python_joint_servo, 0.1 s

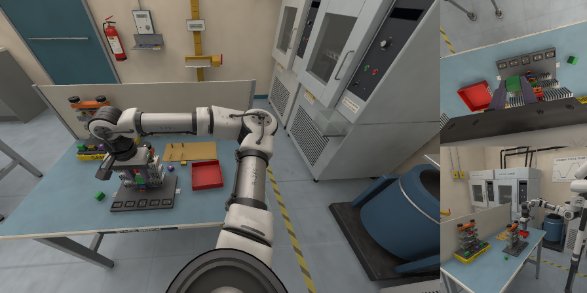R joints 14 98 -81 117 -79 94 -85, 544 305 197, 1 1 -100, -15 99 1, 29. Torso joints 669. Base. Camera 252 8 645, 72 7 -69, 9 -100 0
arm.servo_j([0.249, 1.711, -1.413, 2.038, -1.382, 1.639, -1.490])
arm.gripper.move(0.029)
torso.move(0.669)
base.move(0.000, 0.000, 0.000)

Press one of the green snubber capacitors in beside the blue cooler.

arm.servo_j([0.261, 1.646, -1.520, 2.071, -1.490, 1.569, -1.484])
arm.gripper.move(0.017)
